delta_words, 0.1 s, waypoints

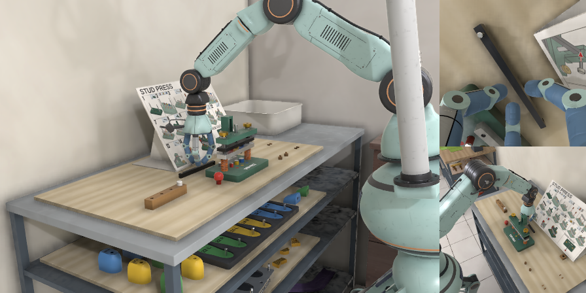R -77 392 1349, 0 100 0, 13 0 99, 21, tips 0 -16 146, 21 12 146, -14 8 146. Base. Camera 441, -1 25 97, 100 3 0

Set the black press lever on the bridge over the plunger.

R down 17 close 1i500500500m500500500 B500501500
